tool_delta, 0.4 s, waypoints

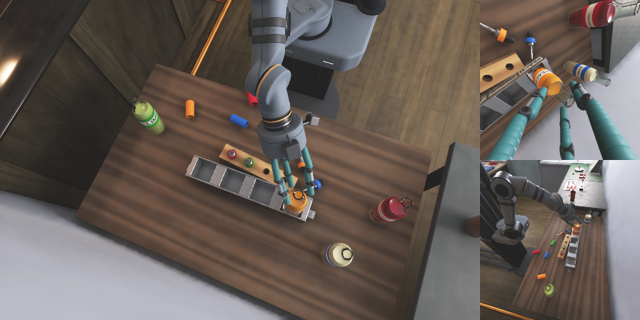R 74 792 166, 22 79 -58, 95 -31 -6, 56. Camera 984, -8 95 30, 100 8 0

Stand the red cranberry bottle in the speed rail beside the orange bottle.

R502513470498501497500
